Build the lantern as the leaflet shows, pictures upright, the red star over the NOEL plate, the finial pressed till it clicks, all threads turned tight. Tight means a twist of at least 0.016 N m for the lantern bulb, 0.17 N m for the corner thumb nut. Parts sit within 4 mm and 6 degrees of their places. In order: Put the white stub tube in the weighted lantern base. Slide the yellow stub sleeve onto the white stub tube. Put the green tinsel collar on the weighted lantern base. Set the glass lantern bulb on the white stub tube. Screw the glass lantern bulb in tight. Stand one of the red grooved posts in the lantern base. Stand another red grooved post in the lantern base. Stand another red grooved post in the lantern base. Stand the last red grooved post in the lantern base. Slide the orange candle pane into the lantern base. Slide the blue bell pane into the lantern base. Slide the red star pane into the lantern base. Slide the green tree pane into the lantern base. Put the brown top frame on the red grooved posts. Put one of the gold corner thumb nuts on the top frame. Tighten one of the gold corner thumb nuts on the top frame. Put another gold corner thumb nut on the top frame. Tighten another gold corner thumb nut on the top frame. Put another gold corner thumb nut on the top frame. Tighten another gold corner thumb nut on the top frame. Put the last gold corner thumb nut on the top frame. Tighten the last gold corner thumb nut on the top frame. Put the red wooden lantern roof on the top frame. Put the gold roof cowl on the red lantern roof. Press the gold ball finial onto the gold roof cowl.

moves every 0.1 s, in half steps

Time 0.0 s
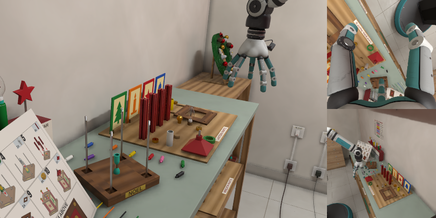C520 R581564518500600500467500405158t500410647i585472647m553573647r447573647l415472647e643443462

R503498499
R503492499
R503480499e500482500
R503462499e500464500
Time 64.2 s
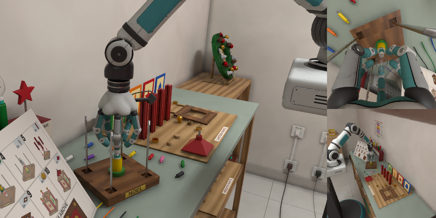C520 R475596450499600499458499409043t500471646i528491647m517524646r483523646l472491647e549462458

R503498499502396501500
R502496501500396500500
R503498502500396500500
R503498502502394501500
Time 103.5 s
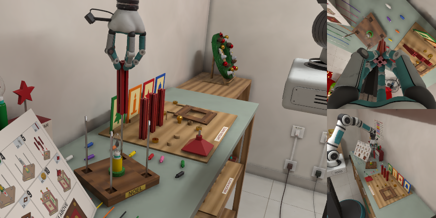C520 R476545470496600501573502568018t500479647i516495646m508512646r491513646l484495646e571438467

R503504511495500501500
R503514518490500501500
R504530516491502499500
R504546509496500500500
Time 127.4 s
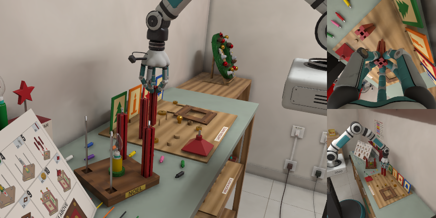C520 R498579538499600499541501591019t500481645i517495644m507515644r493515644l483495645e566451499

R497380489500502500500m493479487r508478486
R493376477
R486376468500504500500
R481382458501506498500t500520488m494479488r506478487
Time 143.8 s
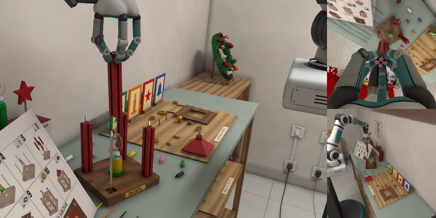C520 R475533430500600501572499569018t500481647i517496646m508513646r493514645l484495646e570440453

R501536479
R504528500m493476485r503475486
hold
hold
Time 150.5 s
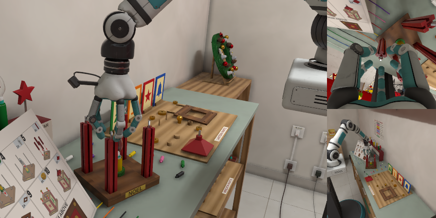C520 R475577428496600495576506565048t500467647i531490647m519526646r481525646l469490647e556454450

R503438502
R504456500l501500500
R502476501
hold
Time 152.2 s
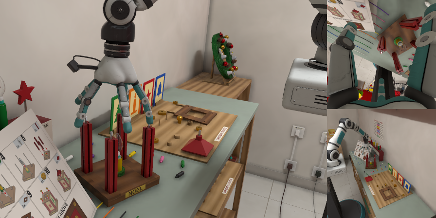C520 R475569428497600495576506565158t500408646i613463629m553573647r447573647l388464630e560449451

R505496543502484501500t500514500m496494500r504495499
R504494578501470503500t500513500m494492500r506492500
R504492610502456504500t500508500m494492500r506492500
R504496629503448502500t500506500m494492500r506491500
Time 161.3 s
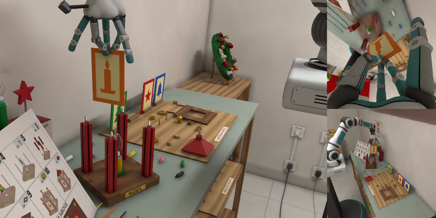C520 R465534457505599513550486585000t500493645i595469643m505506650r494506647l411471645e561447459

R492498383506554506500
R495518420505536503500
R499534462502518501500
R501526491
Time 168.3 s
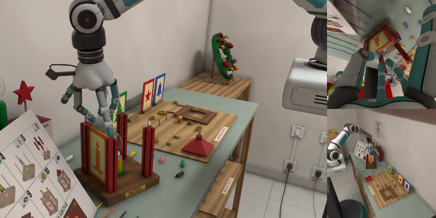C520 R464572439507598516573484567021t500481647i611464631m511515647r489515647l390465632e549464449

R503448502
R503472502l498499498
hold
hold
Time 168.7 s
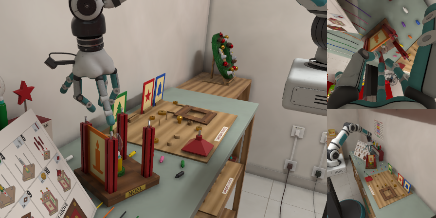C520 R464566439507598516573484567020t500482647i612463629m511515647r489514647l389464631e550462449

Rl497499497
Rl498499498 B500499500
B500491500
Rl498499498 B501478500
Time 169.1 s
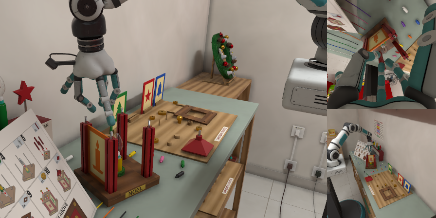C520 R464566440508598516573483567020t500482647i612463629m511515647r489514647l389464631e551462450

B501462501
B501450501
Rl499500499 B501444500
B502444500
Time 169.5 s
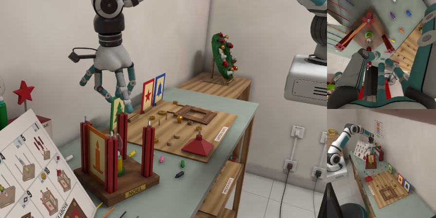C520 R473565461507598516573484567020t500482647i612463629m511515647r489514647l388463630e559461468

B502449501
Rl498500498 B501459501
Rl498499498 B501473500
B500488500
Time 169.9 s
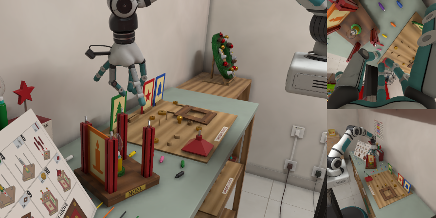C520 R479565475507598516572484567020t500482647i612463629m511515647r489514647l389464631e565462484

hold
Rl499500499
hold
hold
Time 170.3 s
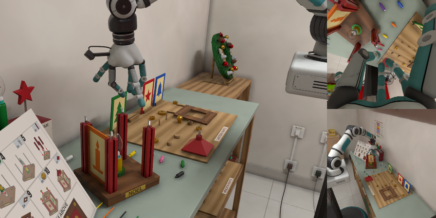C520 R479566474508598516572483567020t500482647i612463629m511515647r489514647l388464630e565462485

hold
Rl498499498
R503498499
hold
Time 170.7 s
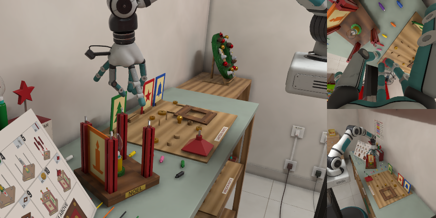C520 R479566474508598516572484567020t500482647i612463629m511515647r489514647l388463630e566462485

Rl499500499
R503498507500498500500
R508496529498490499500
R513496559497480498500
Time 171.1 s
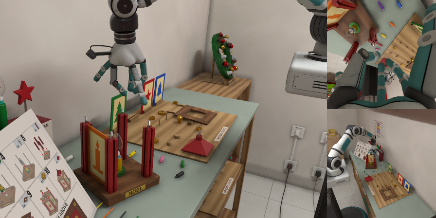C520 R479566476507598516570483569020t500482647i612463629m511515647r489514647l388464630e566461486

R518496593495466497500l498499498
R522500618495456497500
R523502631493452496500
R525506632493452496500l500500499
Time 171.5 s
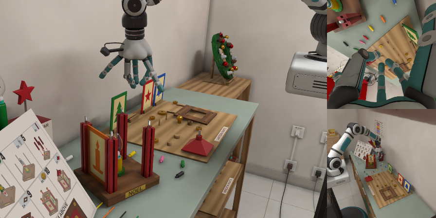C520 R484566500506599514546485587020t500482647i612463629m511515647r489514647l387463629e569454497

R523508631495452497500
R522508633497450498500
R524508634497450498500
R524510634497450498500l500500501
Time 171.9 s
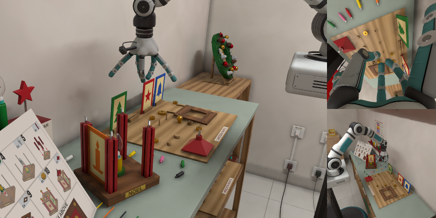C520 R489569531503599511507489599020t500482647i612463629m511515647r489514647l388463629e572451510

R524510634497450498500
R524508634496450500500l500500501
R522508633496450500500
R522510633498450499500
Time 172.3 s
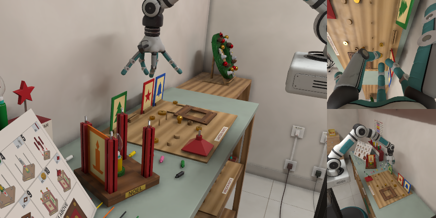C520 R494571560500600508471493595020t500482647i612463629m511515647r489514647l388464630e574453523

R523510631498450499500l499500499
R525508632497450501500
R524508634497450501500
R524510634500450500500
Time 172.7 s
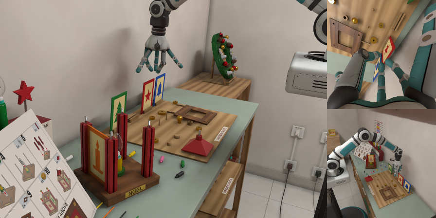C520 R498573588498600505438495578020t500482647i612463629m511515647r489514647l389464631e576459537

R522510633500450500500l498499498
R523506631499450502500
R523504628499450502500
R522506618501454503500l499500499
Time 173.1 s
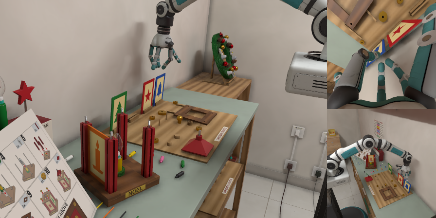C520 R503575616496600502414495551020t500482647i612463629m511515647r489514647l387463629e577470552

R514522581501468503500
R508534540502484501500
R504526512
hold
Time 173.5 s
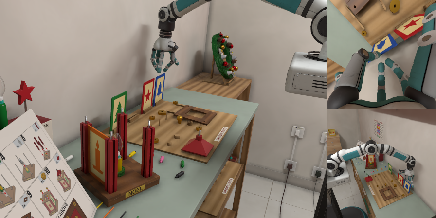C520 R505581624495600502409495541020t500482647i612463629m511515647r489514647l389464631e577480558

R501498498l498499498
hold
hold
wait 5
R502496497
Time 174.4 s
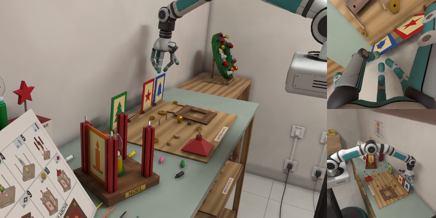C520 R505581624495600502409494541020t500482647i612463629m511515647r489514647l387463629e577480558

hold
hold
hold
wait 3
R502518501
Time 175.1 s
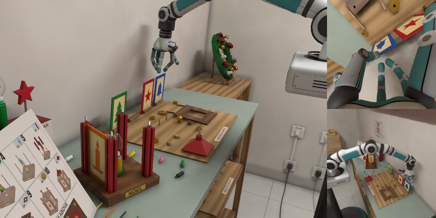C520 R505581624495600502409494541020t500482647i612463629m511515647r489514647l387463629e577479558

R500536504
R498544503
R499534502500498500500
R501520498
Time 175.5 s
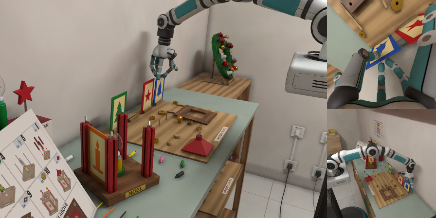C520 R504589625495600502409495540020t500482647i612463629m511515647r489514647l387463629e576486559

hold
hold
Rt500502500m499498500r501499500
Rt500505500m497496500r503496500
Rm497496500
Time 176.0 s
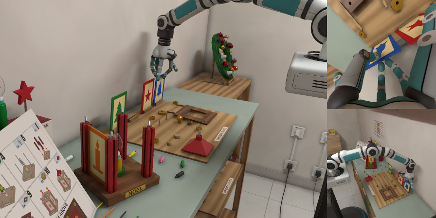C520 R504589625495600502409495540015t500485647i612463629m509513647r491513647l387463629e576486559

Rt500505500m497495500r503496500
Rt500505500m497495500r503495500
Rt500505500m497495500r503496500
Rt500505500m496495500r504495500
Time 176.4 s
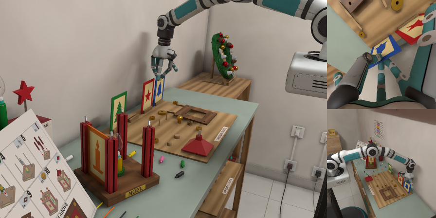C520 R504589625495600502409495540006t500490647i612463629m507508648r493509647l387463629e576486559

Rt500501500m495495502r505494502
Rt500506497m495495496r506493498l501500501
Rt500515490i497501503m490487488r510488488l503501503
Rt500524482i494502505m485481479r515481479l506502505
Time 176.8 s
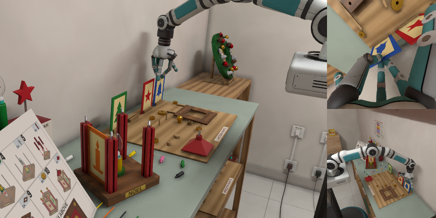C520 R504590625495600502409495540001t500492646i611464630m506507648r494507649l388464630e576486559

Rt500526480m484480480r515481479l508503507
R503494499t500525482i494502505m484479481r515479481
R504478498t500523483i494502505r515479482l506502505
R505460496i494502504l506502505
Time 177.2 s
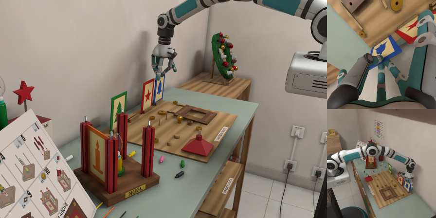C520 R504587625495600502409494540001t500494645i604466636m505507647r494507648l396466637e576485559

R505450496t500523483i494502504l506502504
R504456498i494502504l504501502
R503472499i493502504
hold
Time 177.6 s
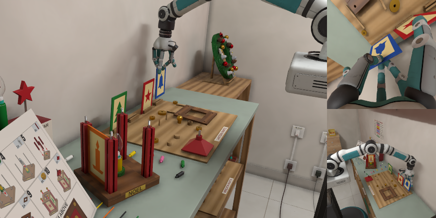C520 R505580625495600502409494540001t500494645i596469641m505508647r494507648l405469643e577480558

Ri493502504m485478481
hold
Ri495502503
hold
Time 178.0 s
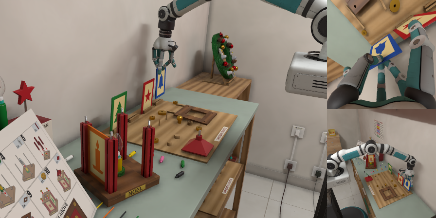C520 R505580625495600502409495540001t500494645i590471645m505507647r494507648l405469643e577480558

hold
hold
R503474499
R503446499t500524482r515480482
R503414499
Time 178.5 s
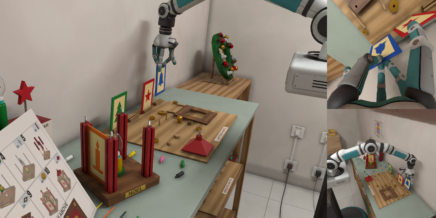C520 R504576625495600502409494540001t500494645i589471645m505507647r494507648l405469643e578477557

R504396498
R504388498
R504394498
R501414498
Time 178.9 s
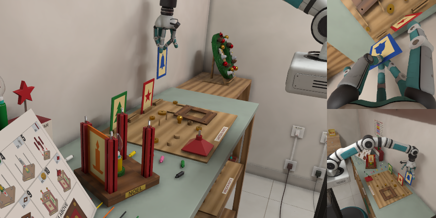C520 R505552625495600502409494540001t500494645i589471645m505508648r494508648l405469643e581468555

R501440498
R501470498
hold
R503498499r515480483
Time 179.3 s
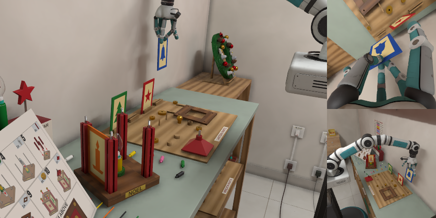C520 R505545624495600502409495540001t500494645i589471645m505508648r494508648l405469643e582467554

hold
B500501500
B499509500
B498523501
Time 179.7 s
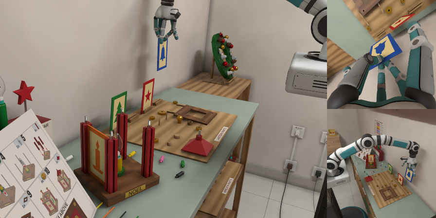C520 R504545623495600502409495540001t500494645i589471645m505508648r494508648l405469643e581467553

B497534502
B497535502
B498525501
hold
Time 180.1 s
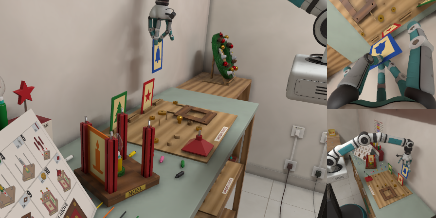C520 R498544608495600503408494540001t500494645i589471645m505508648r494508648l405469643e577467540

hold
Rm484478481r515481484
hold
hold
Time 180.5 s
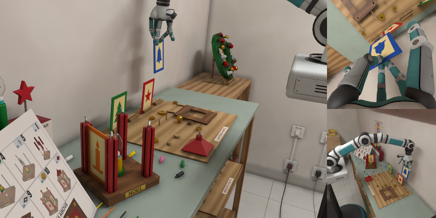C520 R500545611495600502408495540001t500495645i589471645m505508648r494508648l405469643e577467540

hold
hold
hold
hold
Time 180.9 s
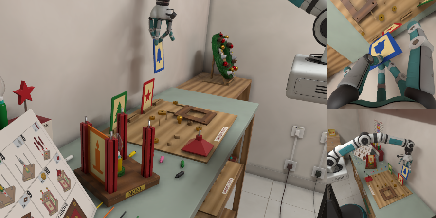C520 R499545610495600502408495540001t500495645i589471645m505508648r494508648l405469643e577467540

R503490499t499523482m484477480e497496501
R501476498e497482501
R501466498e497472501
R504468498e497474501
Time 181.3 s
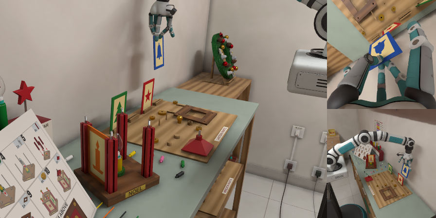C520 R499540610495600502408494540001t500495645i589471645m505508648r494508648l405469643e577463540

R504482498e499486502
R503492499
hold
hold
hold
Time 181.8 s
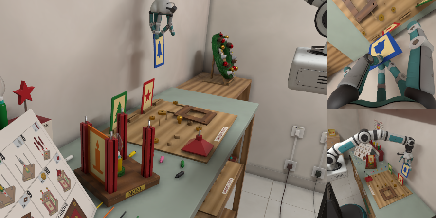C520 R499539610495600502408495540001t500495645i589471645m505508648r494508648l405469643e577461540

R497494475500488500500
R491492445501472498500
R484490415502456497500
R478488393500446496500
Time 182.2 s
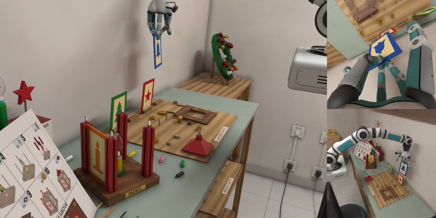C520 R497538600496600502403495522001t500495645i589471645m505508648r494508648l405469643e577455535

R475490379498440496500
R476494378498436496500
R476496378498436496500
R476496378498436496500
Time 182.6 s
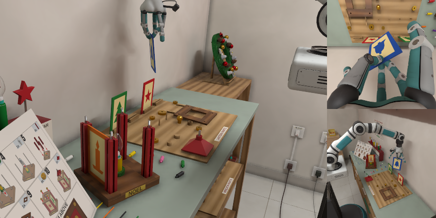C520 R491536574498600500403498476001t500495645i589471645m505508648r494508648l405469643e576447523

R476496378498436496500t499523482m483476479r515481484
R476498378497436498500
R476498378497436498500
R475498379497436498500
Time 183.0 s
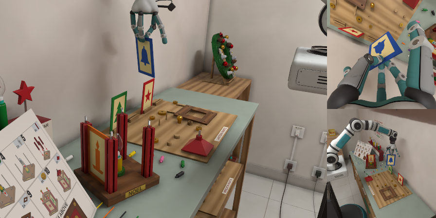C520 R486536551501600498421499439001t500495645i589471645m505508648r494508648l405469643e574443512

R475496379496436500500
R476498378494436499500
R478498379494436499500
R475498379494438499500
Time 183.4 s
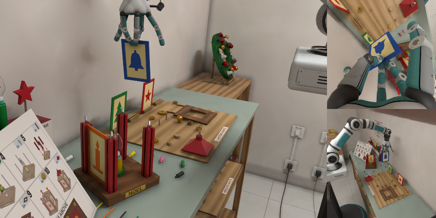C520 R479536525503600497459498409001t500495645i589471645m505508648r494508648l405469643e571442502

R475496379493438500500
R475496379493436500500
R477498381495436501500
R477498381493436500500
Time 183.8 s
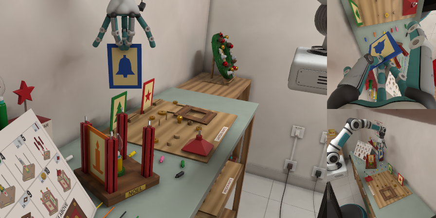C520 R472536495506600495511494401001t500495645i589471645m505508648r494508648l405469643e567446492

R477494381492436502500
R477494381492438502500t499523482r515482485
R481494385492440502500
R484502399492446502500t499523482
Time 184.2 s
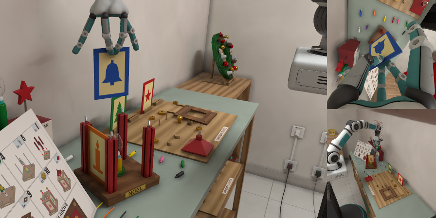C520 R467535473508599493550490414001t500495645i589471645m505508648r494508648l405469643e561453482

R488518434493464503500
R493532470497484501500
R498524492498496499500t499523482m483476478
hold
